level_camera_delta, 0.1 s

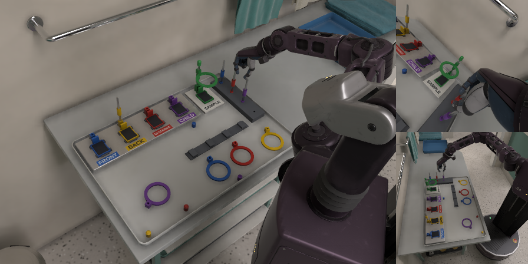R 196 769 926, -7 100 -7, -74 0 67, 10, tips 13 23 104, 13 55 105, 5 36 62, -8 34 55, -18 33 50. Base. Camera 1684, 5 76 65, 100 -7 0

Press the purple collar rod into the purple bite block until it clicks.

R519503505497516503501t500500500i500500500m500500500r500500500l500500500 B500500500
